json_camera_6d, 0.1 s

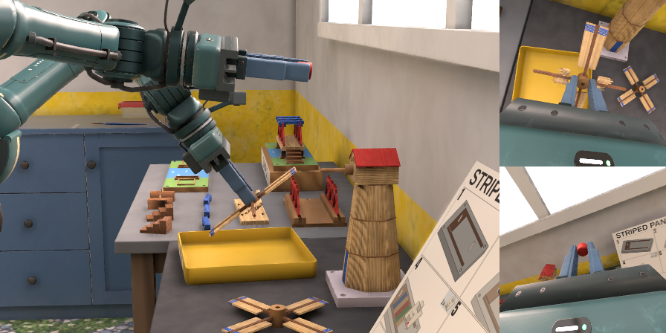R 57 -114 906, 99 10 5, 2 30 -95, 19. L -5 45 1252, 60 78 17, 3 19 -98, 21. Camera 420, -1 -98 -19
{"right": {"position": [0.057, -0.114, 0.906], "rotation": [0.109, -0.950, -0.292, 0.024, 0.296, -0.955], "gripper": 0.019}, "left": {"position": [-0.005, 0.045, 1.252], "rotation": [0.799, -0.594, -0.095, 0.028, 0.194, -0.981], "gripper": 0.021}}

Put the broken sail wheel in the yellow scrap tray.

{"right": {"position": [0.057, -0.114, 0.906], "rotation": [0.108, -0.950, -0.292, 0.024, 0.296, -0.955], "gripper": 0.000}, "left": {"position": [-0.007, 0.053, 1.272], "rotation": [0.891, -0.450, -0.062, 0.028, 0.190, -0.981], "gripper": 0.000}}
